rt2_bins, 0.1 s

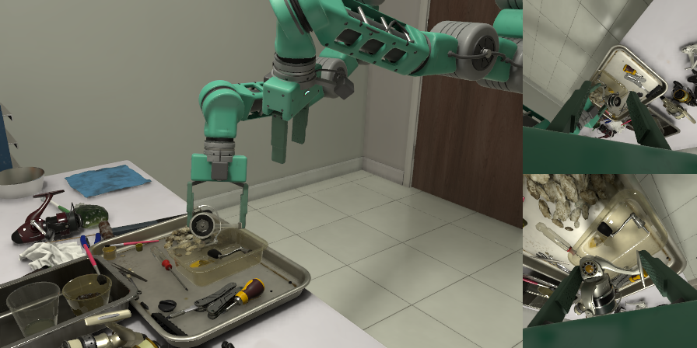R 582 -34 101, 20 18 -96, -88 46 -9, 97. L 540 154 301, -12 -24 -96, 89 40 -21, 60. Base. Camera 1043 808 568, -53 -77 -35, -82 57 -1

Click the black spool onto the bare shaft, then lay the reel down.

0 128 128 116 128 130 128 40 128 128 128 128 128 128 107 128 128 128
